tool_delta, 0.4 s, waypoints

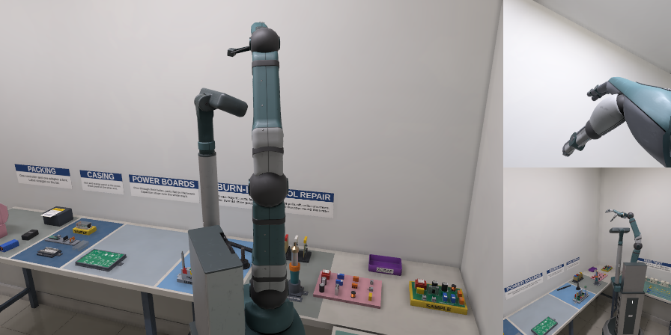R 15 3 1241, -6 54 84, 7 -84 54, 96, tips 15 -12 123, 21 106 124, 4 106 125. Base. Camera 969, -1 29 96, 100 3 0

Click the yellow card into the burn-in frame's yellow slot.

R500501499500500500500 B500500360
